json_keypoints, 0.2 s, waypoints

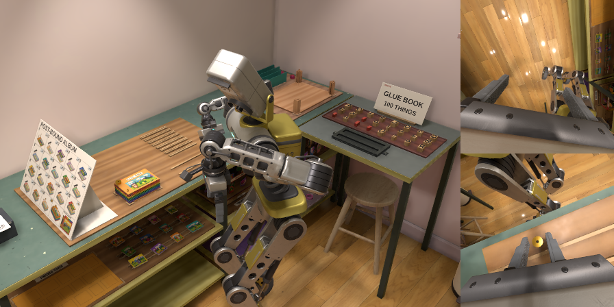R 106 -341 47, -17 47 -87, 94 34 0, 34. L 271 378 329, 0 0 -100, 0 -100 0, 110. Base. Camera 483 1423 1185, -20 -82 -54, -97 25 -1
{"right": {"points": [125.8, -396.9, 150.8, 80.2, -350.3, 46.5, 130.8, -331.9, 46.5]}, "left": {"points": [271.2, 378.5, 448.9, 271.4, 313.5, 328.9, 271.2, 443.5, 328.9]}, "base": [0.0, 0.0, 0.000]}

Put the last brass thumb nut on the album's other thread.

{"right": {"points": [124.6, -397.5, 150.2, 78.3, -351.1, 46.2, 128.8, -332.5, 45.9]}, "left": {"points": [271.5, 378.5, 449.1, 271.7, 313.5, 329.1, 271.5, 443.5, 329.1]}}
